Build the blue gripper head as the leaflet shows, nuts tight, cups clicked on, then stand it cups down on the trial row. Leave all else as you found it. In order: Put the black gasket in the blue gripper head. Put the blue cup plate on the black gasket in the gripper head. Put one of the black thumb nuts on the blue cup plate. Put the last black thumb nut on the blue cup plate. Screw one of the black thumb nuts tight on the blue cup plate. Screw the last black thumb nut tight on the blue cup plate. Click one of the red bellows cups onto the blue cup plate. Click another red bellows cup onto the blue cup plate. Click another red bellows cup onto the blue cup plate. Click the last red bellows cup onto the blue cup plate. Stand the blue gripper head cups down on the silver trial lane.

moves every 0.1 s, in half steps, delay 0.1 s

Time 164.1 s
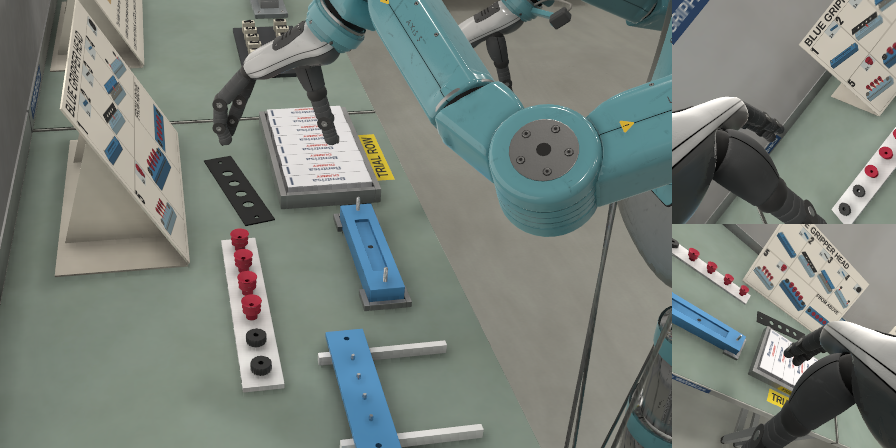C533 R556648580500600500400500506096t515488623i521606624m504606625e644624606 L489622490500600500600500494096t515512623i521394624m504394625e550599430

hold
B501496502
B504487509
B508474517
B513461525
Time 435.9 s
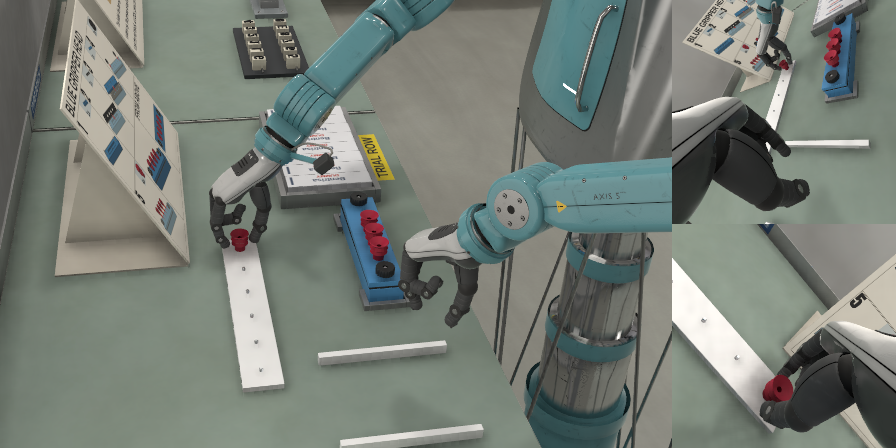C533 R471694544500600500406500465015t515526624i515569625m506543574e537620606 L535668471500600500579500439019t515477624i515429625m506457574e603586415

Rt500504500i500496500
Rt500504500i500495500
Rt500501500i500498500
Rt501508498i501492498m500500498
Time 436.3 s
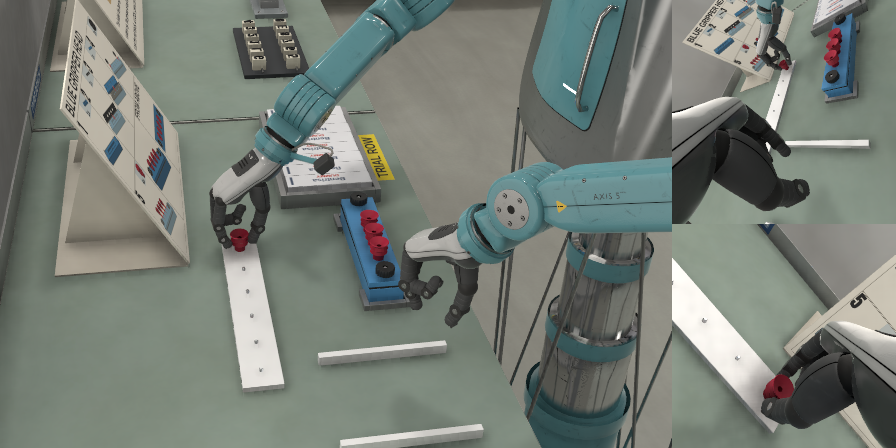C533 R471694544500600500406500465011t515529625i515566626m506543574e537620606 L535668471500600500579500439019t515477624i515429625m506457574e603586415

Rt501515495i502486495m500500497
R500498500t502518494i503483494
R500474500t502519494i503482494m500500497e490488516
R502444502t502518494m500500497e484480532
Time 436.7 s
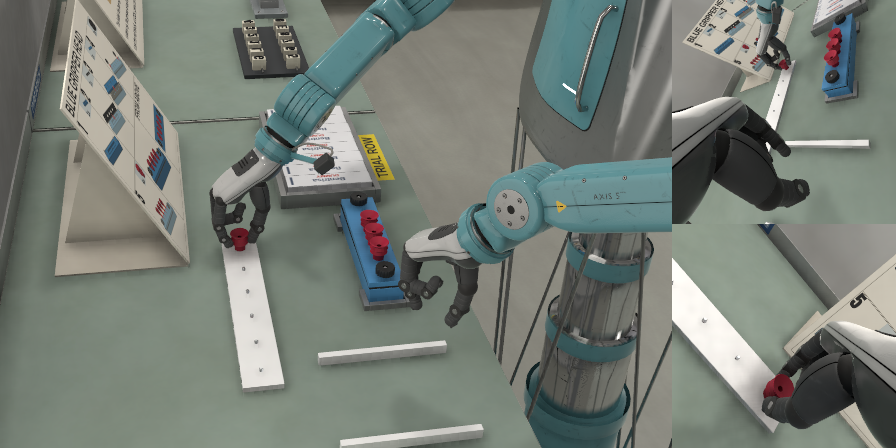C533 R471694544500600500406500465009t515531624i516565625m506543572e537620606 L535668471500600500579500439019t515477624i515429625m506457574e603586415

R515428504m500500497
R529430508m500500497
R554442513
R579458519i501482494m500500497
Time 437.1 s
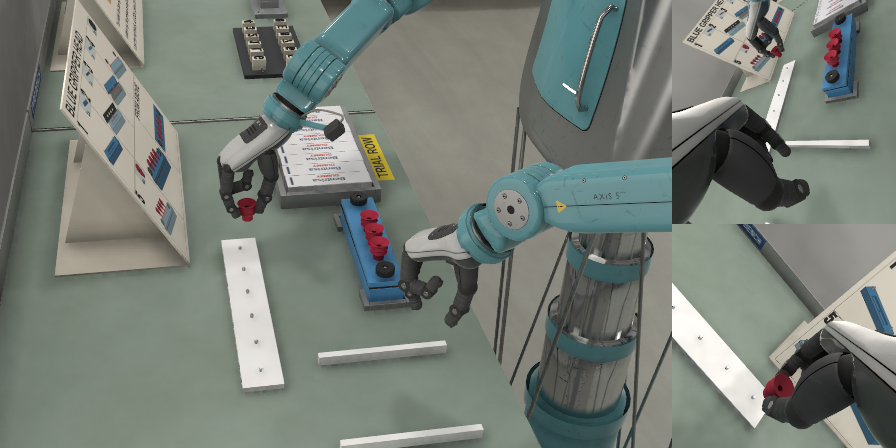C533 R476679545500600500406500465008t515531624i517565625m506543568e534617615 L535668471500600500579500439019t515477624i515429625m506457574e603586415

R598478525e525510563
R605492526m500500497e530512558
R609500525e535516552
R609502525e539518545 L500500500
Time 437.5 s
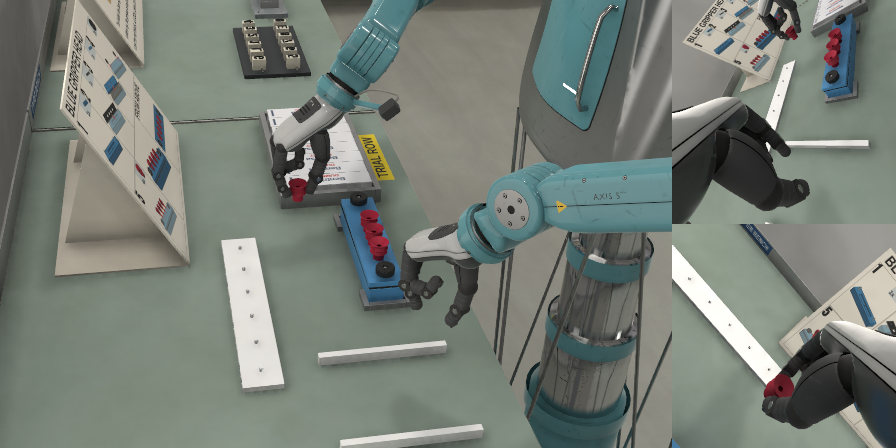C533 R496675550499600500406499465008t515531624i515565625m506543565e539618627 L535668471500600500579500439019t515477624i515429625m506457574e603586415

R602510524m500501499e540518539
R592520524e539520531
R565530515e533518518
R533538507e521514505
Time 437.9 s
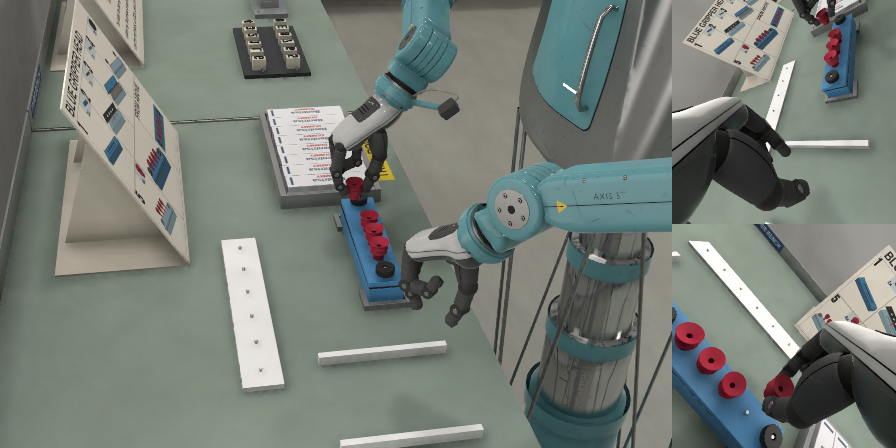C533 R516677555500600500406500465009t515531624i515565625m506544563e548622636 L535668471500600500579500439019t515477624i515429625m506457574e603586415

R510530503
hold
hold
hold
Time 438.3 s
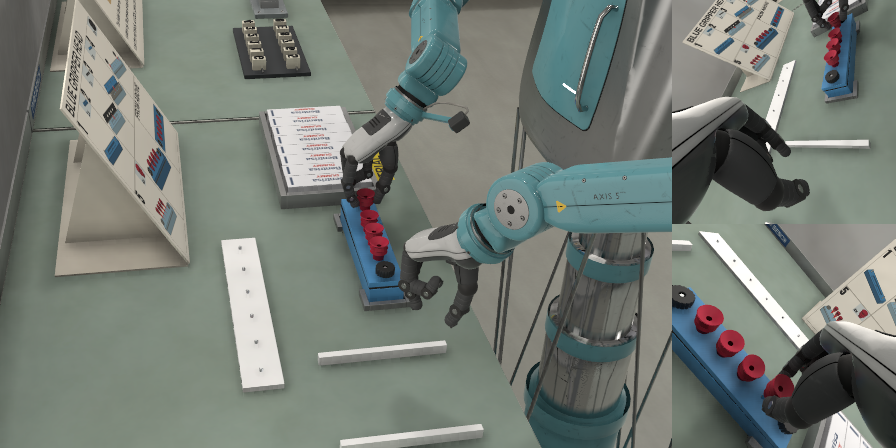C533 R518682555500600500406500465009t515531624i515565625m506544563e550624636 L535668471500600500579500439019t515477624i515429625m506457574e603586415

R498502500
R498504498
R500506498
R500508500
R500508500
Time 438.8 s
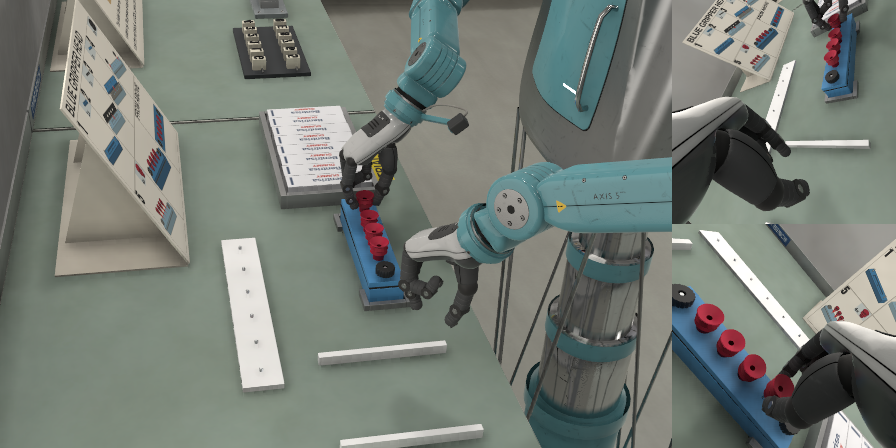C533 R518683555500600500406500465009t515531624i515565625m506544563e550624636 L535668471500600500579500439019t515477624i515429625m506457574e603586415

R500508500
R500510500
R500510500
R500508500
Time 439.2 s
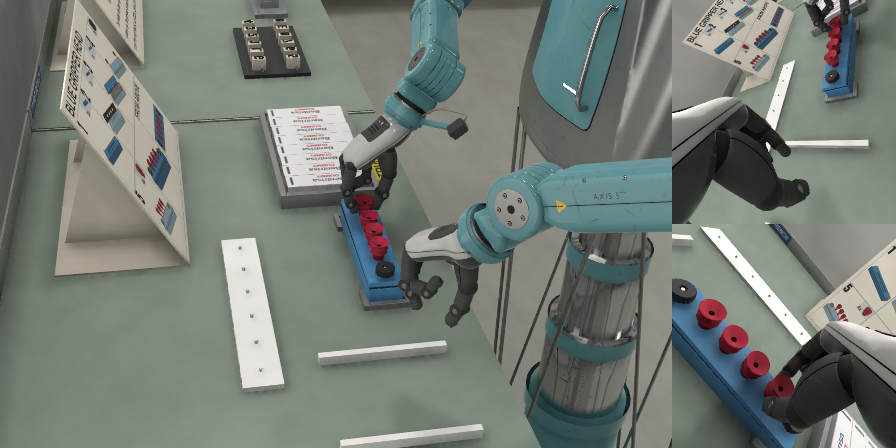C533 R518685555500600500406500465009t515531624i515565625m506544563e551625636 L535668471500600500579500439019t515477624i515429625m506457574e603586415

R500508500
R500508500
R500506500
hold
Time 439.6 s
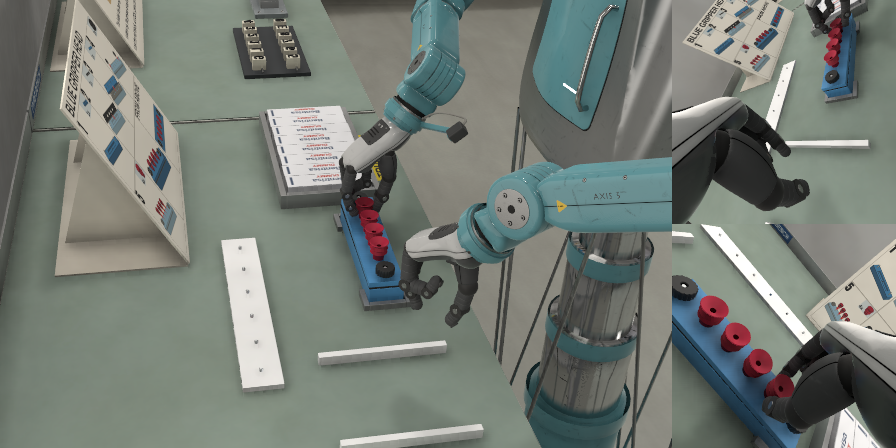C533 R518686555500600500406500465009t515531624i515565625m506544563e551625636 L535668471500600500579500439019t515477624i515429625m506457574e603586415

hold
R500500500
hold
Rt501518495m500501499
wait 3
Rt500515496i502486496
Rt500506499i501495499
Rt500499500i500501500
Rt500499500i500501500
Rt500498500i500502500
Rt500498500i500502500
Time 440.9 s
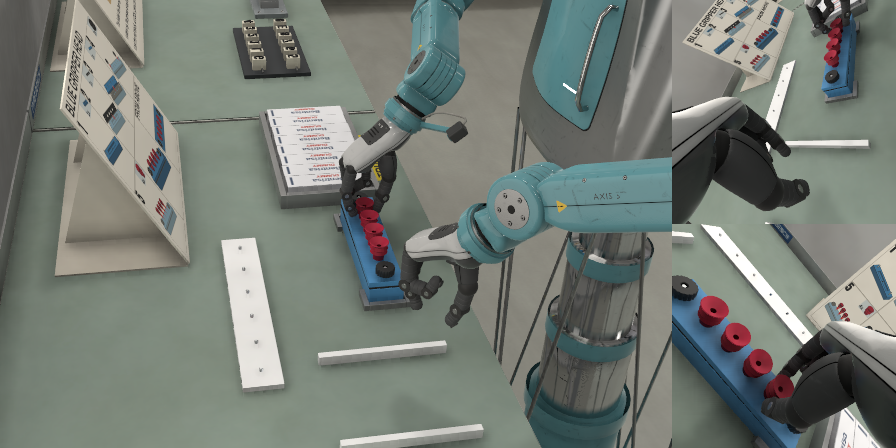C533 R518686555500600500406500465013t515528625i515567625m506545562e551625636 L535668471500600500579500439019t515477624i515429625m506457574e603586415

Rt500495500i500504500m500500501
Rt500495500i500504500m500499505
Ri500502500m500498507
Rm500498507
R500498500t500498500i500501500m500498505
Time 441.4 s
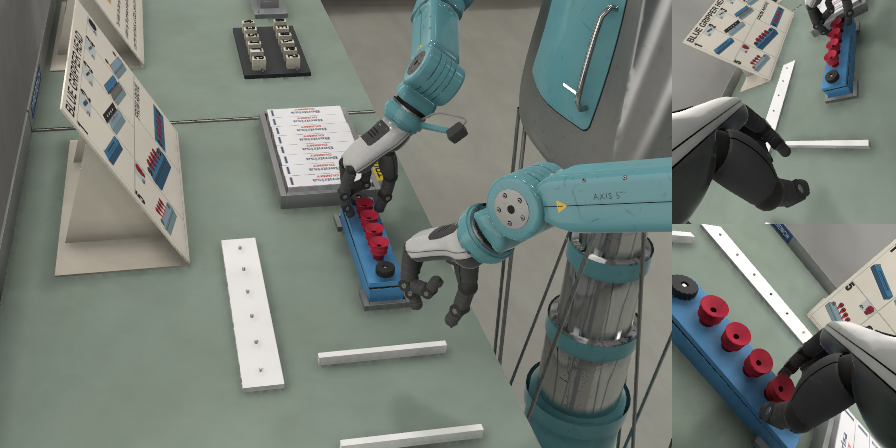C533 R518686555500600500406500465019t515524625i515571625m506544567e551625636 L535668471500600500579500439019t515477624i515429625m506457574e603586415

R500476500t500493500i500506500m500499504
R500450500t500488500i500512500m500500502
R500436500t500484500i500516500m500501502
R500438500t500482500i500518500m500501502
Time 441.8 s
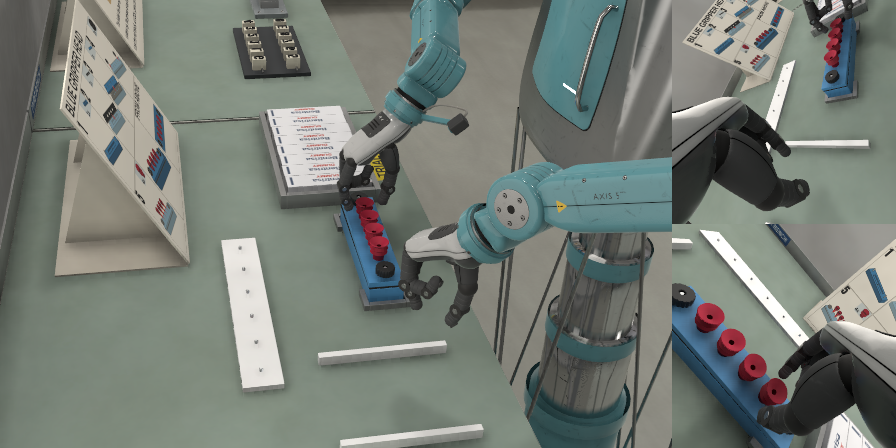C533 R518681555500600500406500465027t515518625i515576625m506542572e551624636 L535668471500600500579500439019t515477624i515429625m506457574e603586415

R500458500t500481500i500518500m500501502
Rt501481499i501517499
Rt501487498i501512498
hold
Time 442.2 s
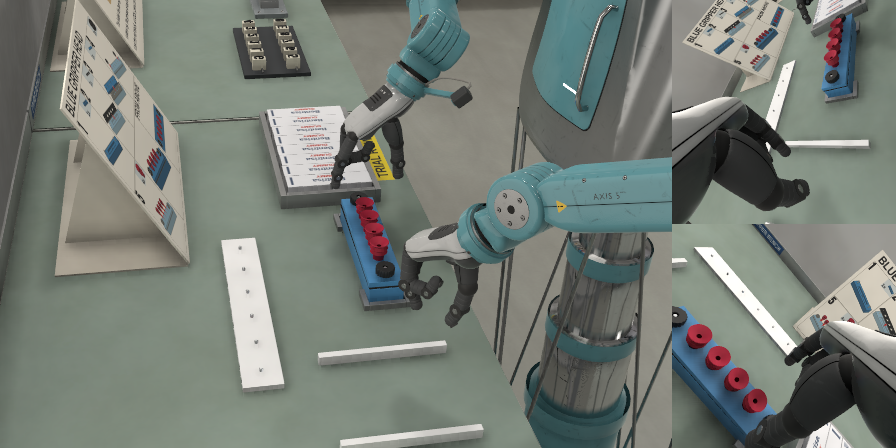C533 R518672555500600500406500465062t515495625i515600625m506543574e549622637 L535668471500600500579500439019t515477624i515429625m506457574e603586415

Ri500502499
hold
hold
Ri501501500m500501509
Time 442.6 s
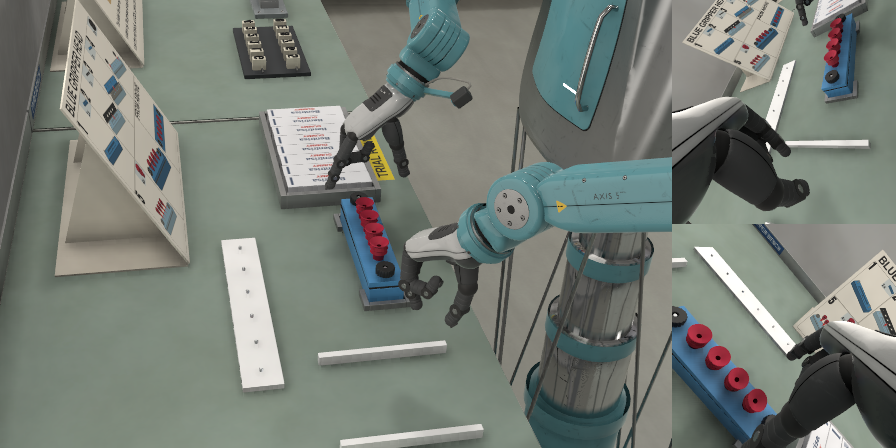C533 R518673555500600500406500465072t515488623i516605624m506544574e549622637 L535668471500600500579500439019t515477624i515429625m506457574e603586415

Ri503501500m498512532
Ri505500501m498541548
Rm498554540
Rm500549520
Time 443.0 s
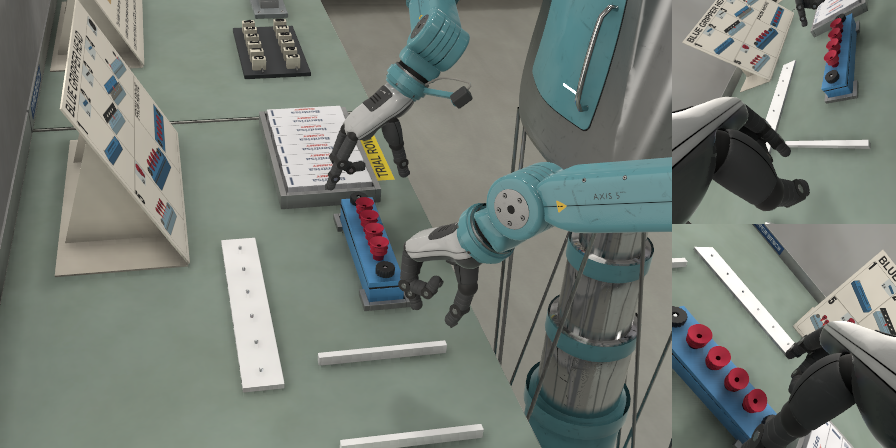C533 R518673555500600500406500465083t515488623i519606624m504565616e549622637 L535668471500600500579500439019t515477624i515429625m506457574e603586415

Rm500529503
Rm500513499
hold
Lt500501500i500499500
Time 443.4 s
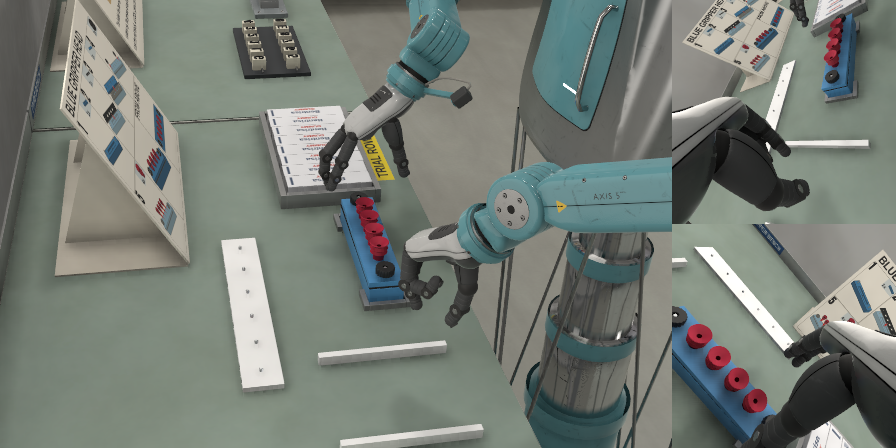C533 R518673555500600500406500465096t515488623i521606624m504605625e549622637 L535668471500600500579500439019t515477624i515429625m506457574e603586415

Rm500501500 Lt500507501i500491501m500500508
Lt500519502i502482502m499493529
Lt500527501i504472500m498466547
Lt500527498i504474497m498445541
Lt500519497i504484497m499450523
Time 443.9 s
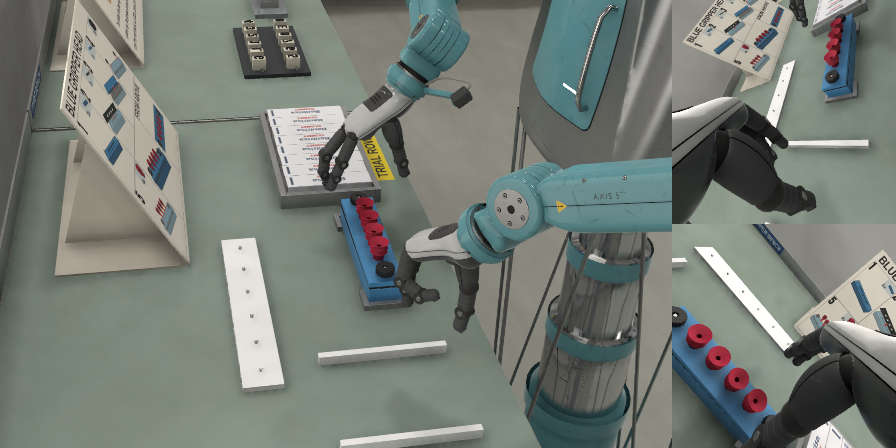C533 R518673555500600500406500465096t515488623i521606624m504606625e549622637 L535668471500600500579500439048t515494626i517411627m505450603e603586415

Li503493498m500466505
Lm500484500
Lm500492499
R498488502
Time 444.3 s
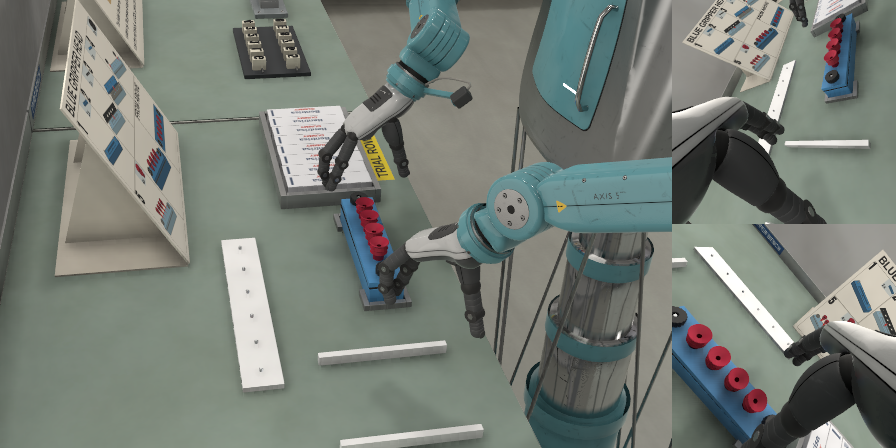C533 R518673555500600500406500465096t515488623i521606624m504606625e549622637 L535668471500600500579500439096t515512623i521395624m504397626e603586415

R497462510500498500500
R494454529500490500500e489466538
R490470562500480500500e500444575
R486488587500472500500 L497502521500494500500t500490501i500505501m500505500
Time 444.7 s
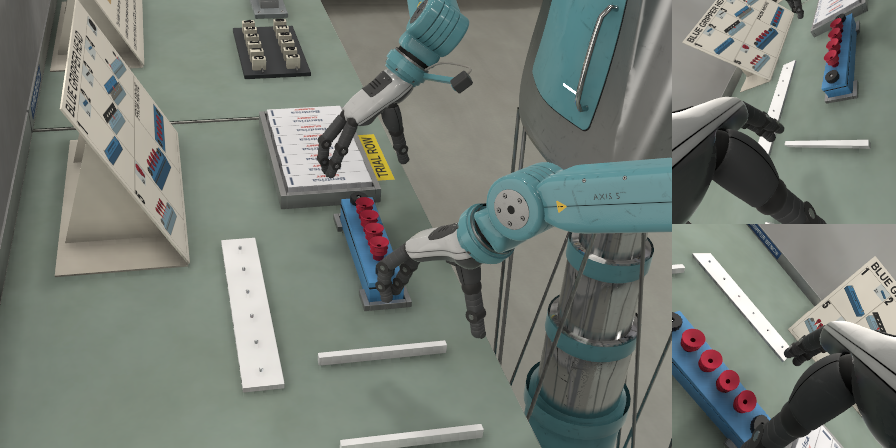C533 R517667558500600500407500462096t515488623i521606624m504606625e547619640 L535668471500600500579500439096t515512623i521394624m504394625e603586415

R485496597500468500500 L488506560500480500500t500485501i500510501m500511500
R485500599500468500500 L480510592500470500500t500485501i500512501m500512500
R485500599500468498500 L476510604500464500500t500493500i500512500m500512500
R483500597500468498500 L476508604500464500500t500495500i500505500m500505500
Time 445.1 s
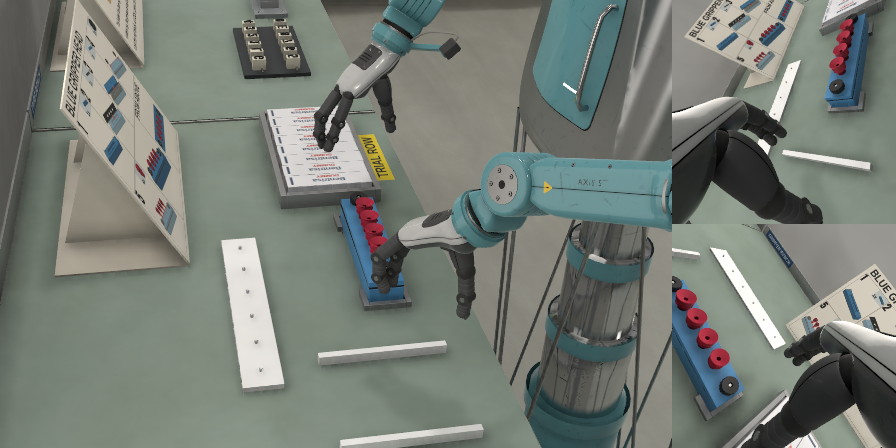C533 R515665576499600500418500443096t515488623i521606624m504606625e553604660 L533670481501600500586500449081t515499624i521404625m504403625e598593418

R483500597500468498500 L476508604500464502500i500504500m500505500
R485500597500468500500 L476510604500464502500t500496500i500501500m500501500e436580580
R485500597500468500500 L478510602500464500500t500491500i500505500m500503500
R486504589500472500500 L478510602498466500500t500499500i499500500m500501500
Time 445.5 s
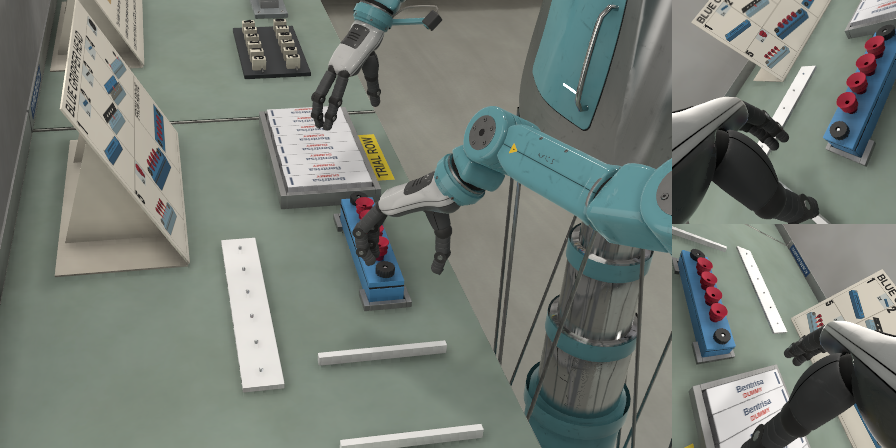C533 R512665597500600501433501426096t515488623i521606624m504606625e561588672 L528671503500600500596500473069t515494624i521410625m504410625e586611432

R486514573498476500500 L480512604498466500500i500501500m500503500
R491520552498482500500 L478510604500466502500t500504500m500502500e454554619
R496514527 L478510604500466502500e459542625
L479514596500468500500e468532622
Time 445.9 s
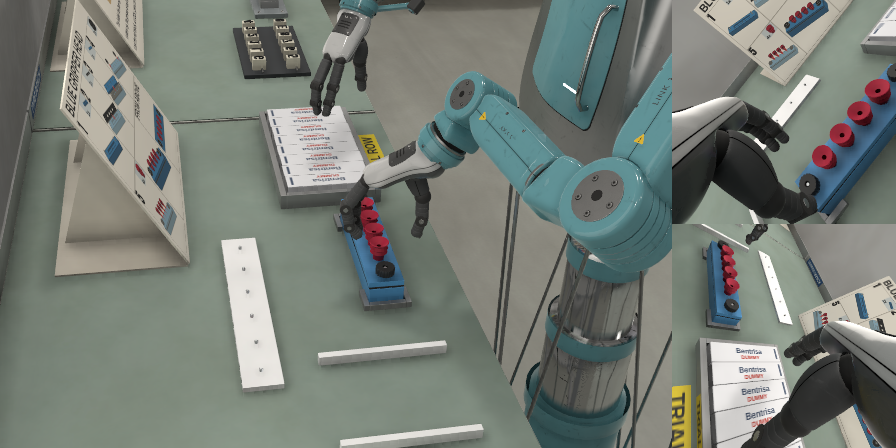C533 R509667612500600500446499416096t515488623i521606624m504606625e565582675 L524674524500600500600500497065t515493624i521412625m504412625e575624455

L485526579500474500500e482524601
L489528554500482500500
L495518525
hold
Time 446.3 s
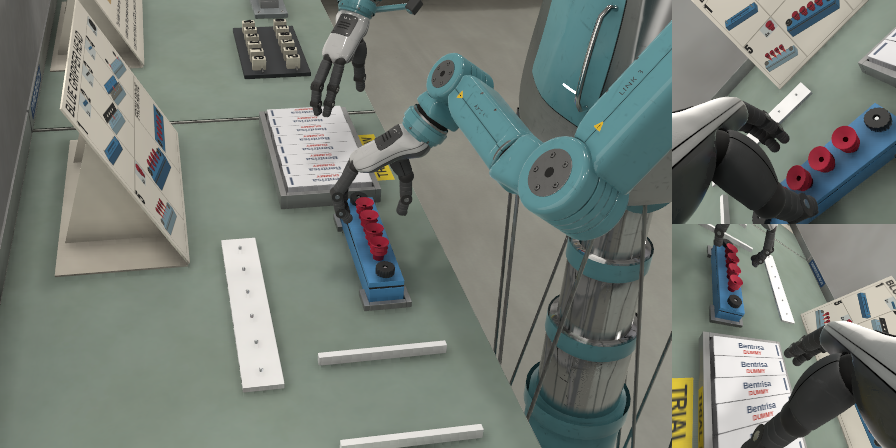C533 R509668613500600500447500415096t515488623i521606624m504606625e565582676 L520678541501600500599499517066t515494624i521412625m504413625e570629476

hold
R500500500
L500502500
L500516500
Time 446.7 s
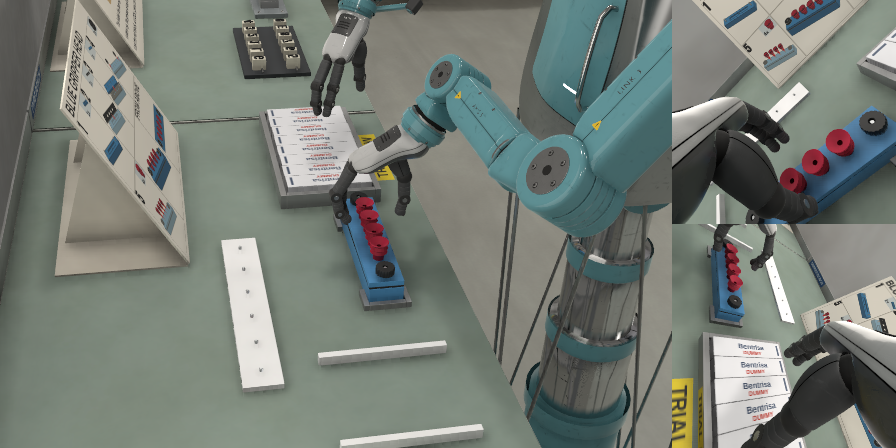C533 R509668613500600500447500415096t515488623i521606624m504606625e565582676 L520679542500600500598500517066t515494624i521412625m504413625e570630477

L500532500
L500540500
L500538500t500498500i500501500m500502500
L500536500t500494500i500505500m500505500
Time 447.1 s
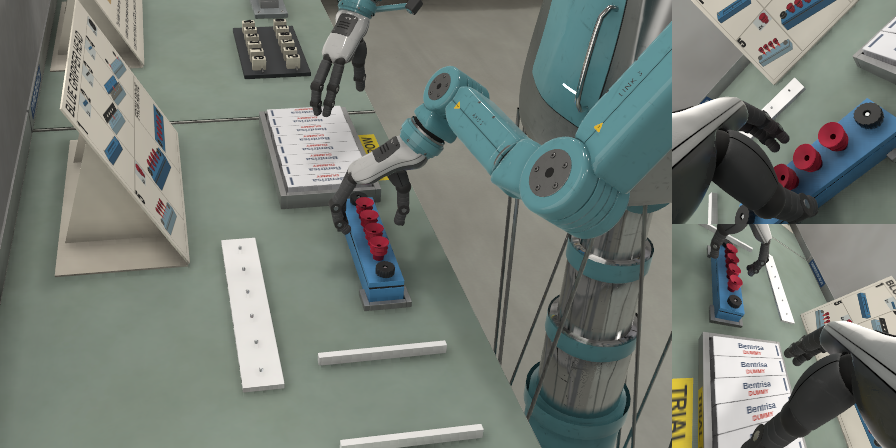C533 R509668613500600500447500415096t515488623i521606624m504606625e565582676 L520684542501600500598499517066t515494624i521412625m504413625e572631478

L502534500m500505500
L500522500t500495500i500505500m500505500
Lt500496500i500505500m500505500
L500502500t500496500i500505500m500505500
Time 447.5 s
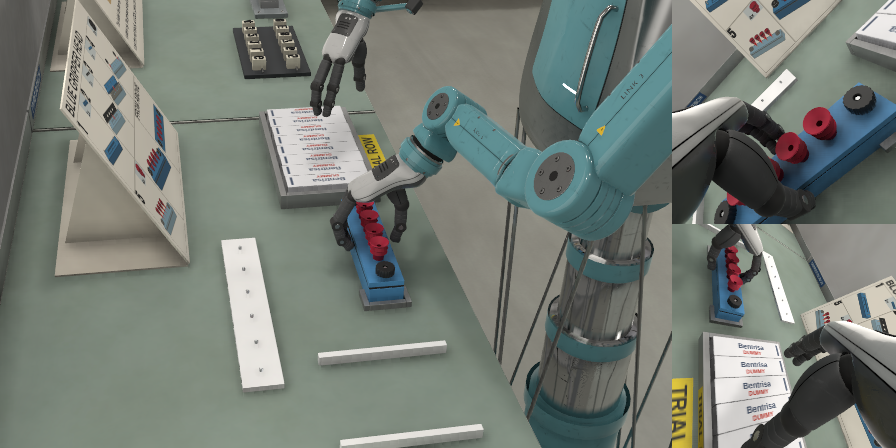C533 R509668613500600500447500415096t515488623i521606624m504606625e565582676 L520691542501600500599499517056t515488624i521417625m504418625e573632479

Lt500496500i500505500m500505500
Lt500496500i500505500m500505500
Lt500496500i500501500m500500499
Lt500490499i500507499m500504499
Lt502476495i499516497m500508498
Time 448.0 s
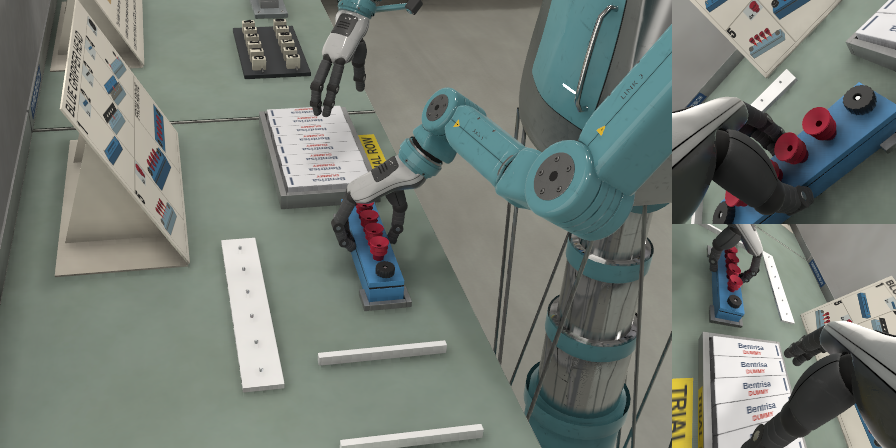C533 R509668613500600500447500415096t515488623i521606624m504606625e565582676 L520691542500600500599500517047t515484624i521422626m504422625e573632479

Lt503464489i499525494m500514497
hold
Lt503463488i499526493m500515496
R495498497499504496500t500504501i500493501m500495500 L500490500500500500500
R486496486500514484500t500509501i500487501m500489500 L500466500
R475494477499522476500t500512501i500486501m500487500 L496440499e482484488
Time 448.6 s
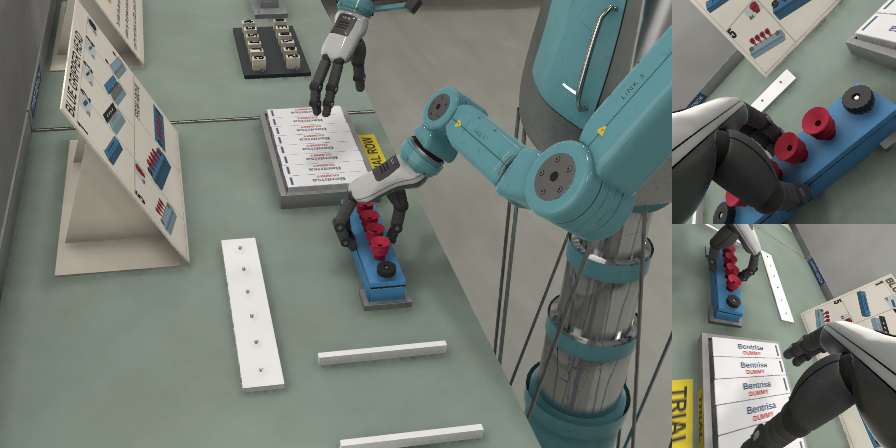C533 R508668613502600499446501416096t515490624i521601625m504604625e565582675 L520690542500600500599500517044t515482624i520424625m504423625e574632479

R472492474496526472500t500513500i501490500m500488500 L491428495e476480487
R472492474496526470500t500504500i500499500m500499500 L487434494502498498500e480484489
R472492476496526470500t499501500i501500500m500499500 L487452492511490492500e488490489
R470492476496526472500t499502500m500499500 L484468488518482487500
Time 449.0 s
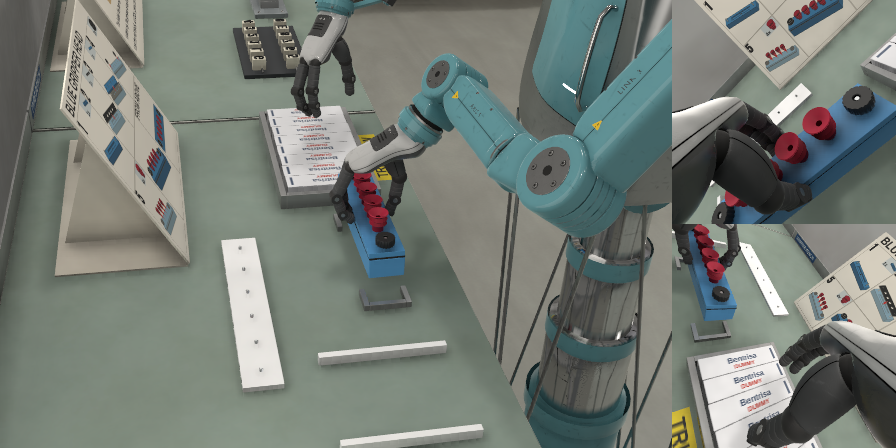C533 R503666607522597495433512427075t516502624i521591626m504593625e558586671 L519677541501600502598499518044t515482624i520424625m504423625e570629476

R472494476496528472500t500511500i500494500m500495500 L484478486524478485500
R472494474496528472500t500501500i500499500m500499500 L484482486526478484500
R472494476496526472500t500502500i500499500m500499500e464506471 L484484486528476484500
R472492476496526472500t500498500i500501500m500498500 L484484486528476484500
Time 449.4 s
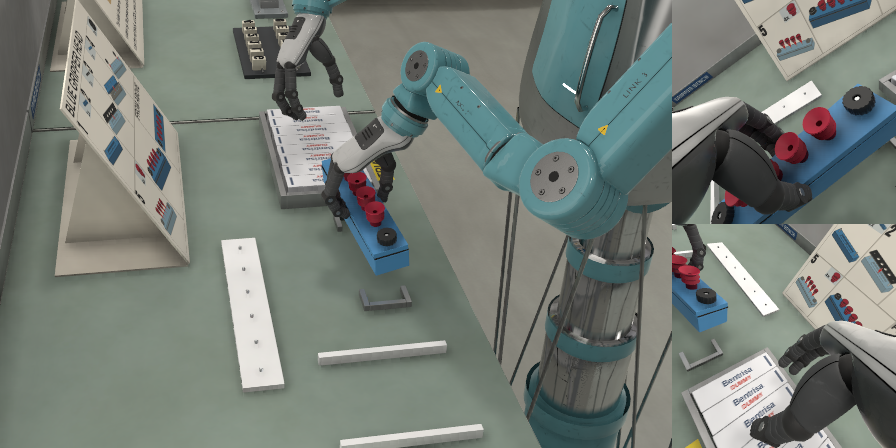C533 R498665602540591486423525441068t515506624i521588626m504590625e551589666 L516673539511597520593483532044t515482624i520424625m504423625e570629474

R472494476496526472500m500498500 L482486484528476484500
R474496475496526472500 L482488484526476482500
R473494478496526472500 L482488484526476482500
R475494477496526472500 L482488484528476484500
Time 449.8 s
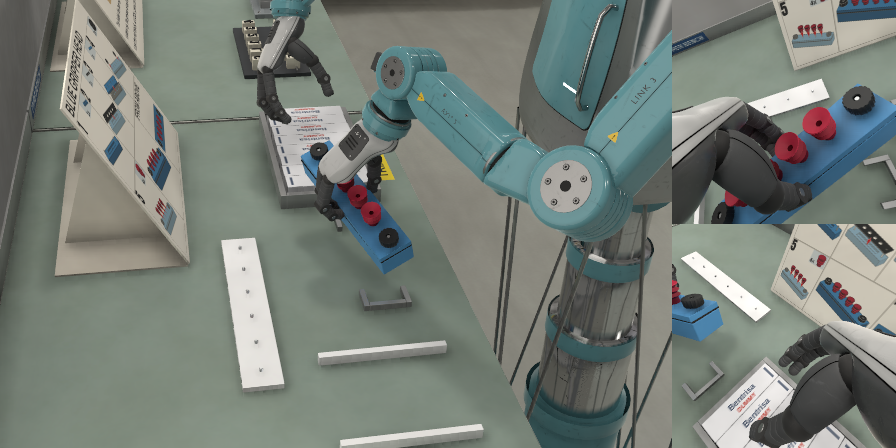C533 R493663596554580474420539455068t515506624i521589626m504589625e543591659 L512670536517590541583465542044t515482624i520424625m504423625e572629472

R475494477496528472500 L481490482528476484500
R474494475498528472500 L481490482526476484500
R474494475496526472500 L481490482526476484500
R474496475496526472500 L481490482528476482500
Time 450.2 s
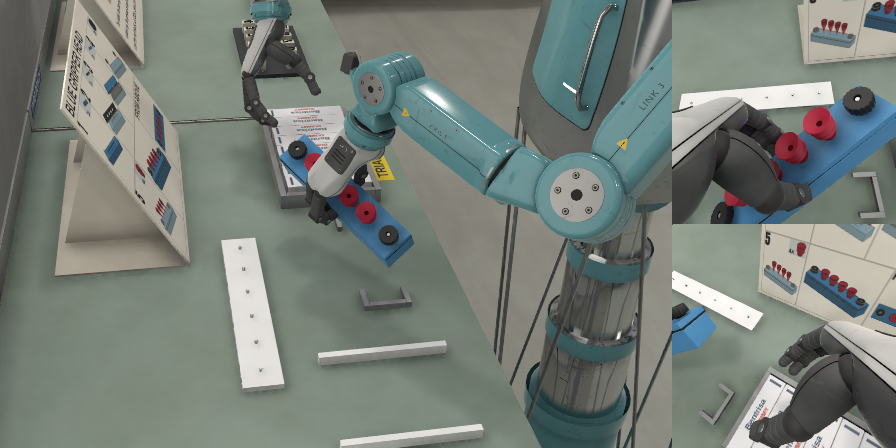C533 R488661591563567461422555469068t515506624i521589626m504589625e538593652 L508668534518577561570447547043t515482624i520424625m503423625e573630471

R477496477496526472500 L483490482528476482500
R477496477496526472500 L484490484528476484500
R479496477496526470500 L484492484526476484500
R480496474496526470500 L484492486526476484500e501500494
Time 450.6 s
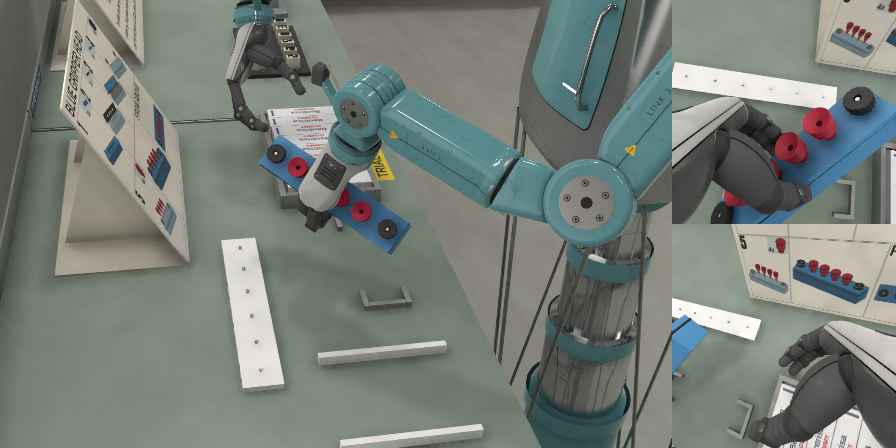C533 R483660585566552446431569481068t515506624i521589626m504589625e533595644 L505666531515561578554429545043t515482624i520424625m503423625e574631470

R484496474496528472500 L482490486528476482500e501500496
R486498474498528472500 L482490484528476482500e501500494
R490498473498526472500 L484490486528476484500e500496484
R494498469496526472500 L486492484526476484500t502464488e502496484
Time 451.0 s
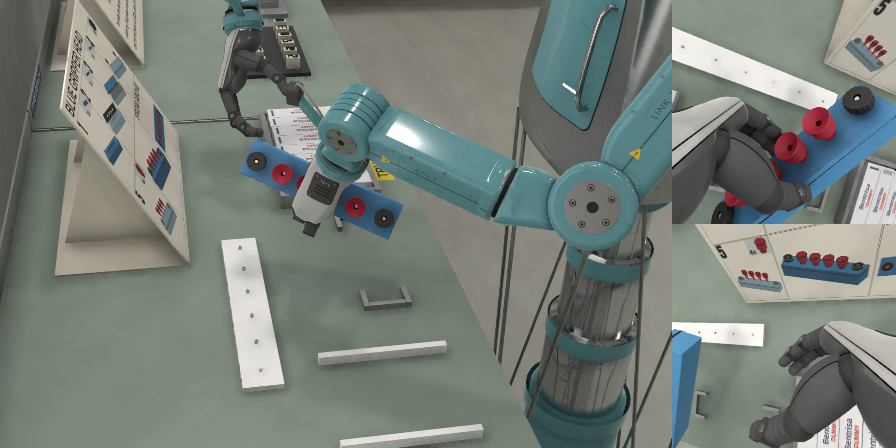C533 R480659579564537432444583492068t515506624i521589626m504589625e529597636 L501663529507543590537415538043t515482624i520423625m503423625e575631469

R495498462496526472500 L484490484526476484500
R500500456496526472500 L486492486528476482500
R505500451496526472500 L486492488528476482500
R511502450496528472500 L486492488528476484500
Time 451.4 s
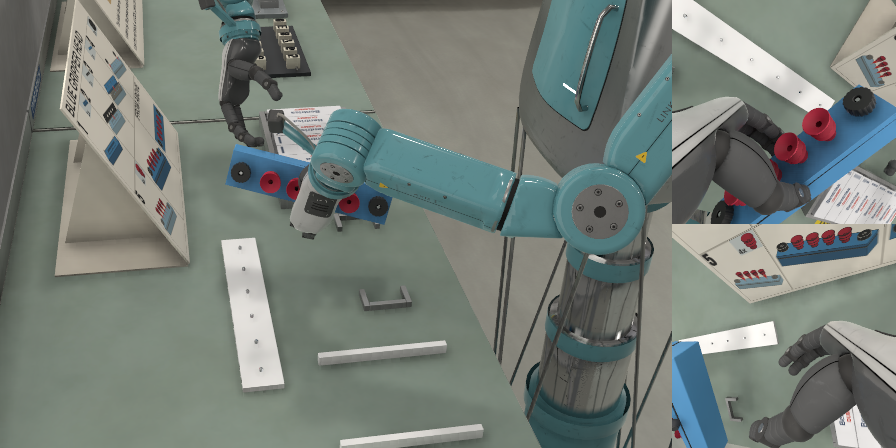C533 R479658571556522420461592498068t515506624i521589626m504589625e527599630 L497661526495525597520405525043t514482624i520423625m503423625e576631468

R515502449496528470500 L486490490528476484500
R519502449496526470500e505508503 L486492488526476482500e503500492
R519502447496526472500 L484490488526478484500e502498488
R519504447496528472500 L486492488522480487500e503500494
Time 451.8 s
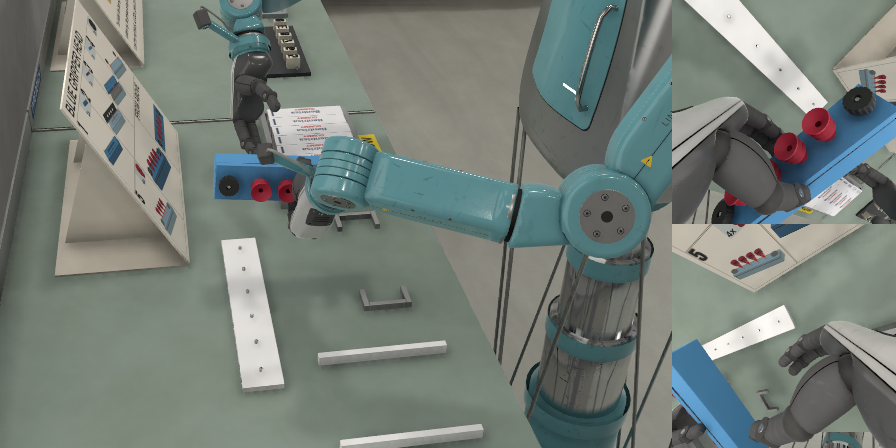C533 R481658559543509410481598501068t515506624i521589626m504589625e528602629 L493659524480507598505400509043t514482624i520423625m503423625e577632468

R521502447496528472500 L493494495513488492500
R518502455497522476500 L500498500506496497500
R509500477498512486500
hold
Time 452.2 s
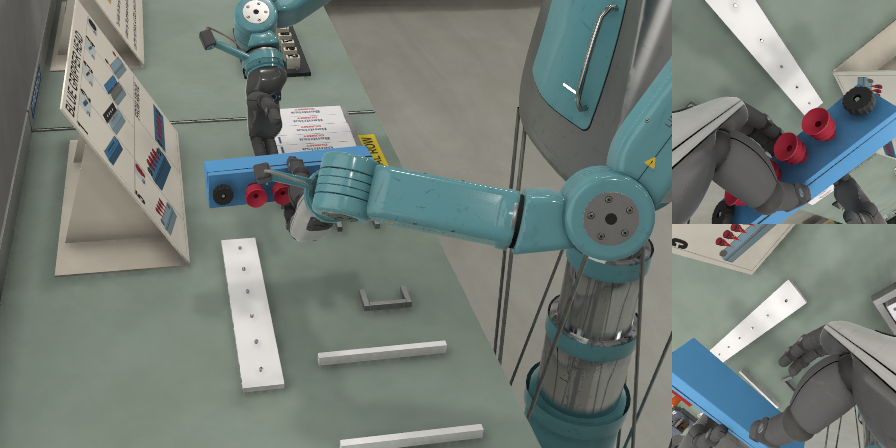C533 R484658549527501404499600501068t515506624i521589626m504589625e530604630 L492658522473500596500400500043t514482624i520423625m503423625e578632467

hold
L500498500
hold
hold
R509500477
